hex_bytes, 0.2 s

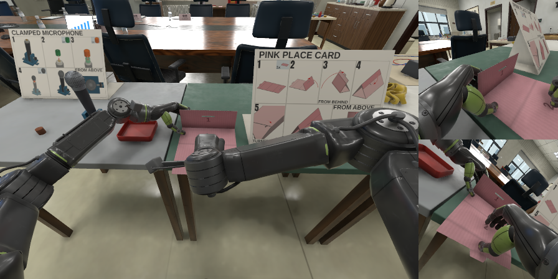R -15 387 348, 1 94 33, 2 -33 94, 44, tips 15 17 124, 21 76 125, 4 76 125, -12 77 122, -28 78 109. L -80 379 502, 69 71 -12, -51 36 -78, 46, tips 15 -17 124, 21 -78 125, 4 -78 125, -12 -78 122, -27 -80 109. Base. Camera 1188, 0 67 75, 100 0 0

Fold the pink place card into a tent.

7FF8008058008008008DB8008008008008008008008008008008008008008008008028008087EC81281585E8008008008087FE80D800800800800800800800800800800800800
